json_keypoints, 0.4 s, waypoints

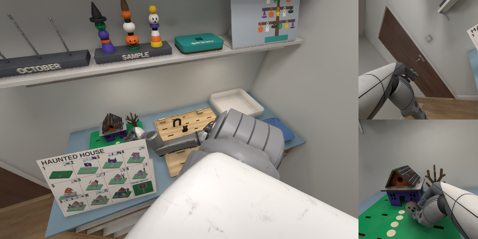R 621 -318 860, 55 45 -70, 72 -68 14, 0, tips 17 43 134, 18 59 135, 7 48 68, -12 46 60. L 520 354 1042, 46 0 -89, -89 0 -46, 104, tips 9 10 133, 25 -112 135, 6 -113 135, -11 -113 131. Base. Head -58 47. Camera 95 -68 1569, 36 -58 -73, -85 -53 0
{"right": {"points": [554.0, -371.5, 944.1, 613.4, -311.0, 858.6, 627.8, -324.5, 861.4], "thumb": [17.3, 43.1, 134.0], "index": [18.4, 58.6, 135.2], "middle": [7.1, 48.3, 68.0], "ring": [-11.6, 46.2, 60.3]}, "left": {"points": [464.8, 354.3, 1148.3, 465.7, 354.6, 1013.3, 575.2, 354.0, 1070.7], "thumb": [8.8, 9.9, 133.1], "index": [24.9, -112.4, 134.9], "middle": [6.5, -112.6, 135.3], "ring": [-11.3, -113.1, 131.3]}, "base": [0.0, 0.0, 0.000], "head": [-1.014, 0.821]}

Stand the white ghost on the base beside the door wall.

{"right": {"points": [561.8, -377.1, 943.4, 616.3, -313.9, 856.5, 630.9, -327.5, 858.1], "thumb": [19.4, 73.0, 119.8], "index": [24.0, 28.2, 119.2], "middle": [7.0, 47.8, 68.4]}, "left": {"points": [464.6, 354.2, 1148.2, 465.6, 354.6, 1013.2, 575.1, 354.0, 1070.7]}, "base": [-0.1, -0.1, 0.000]}
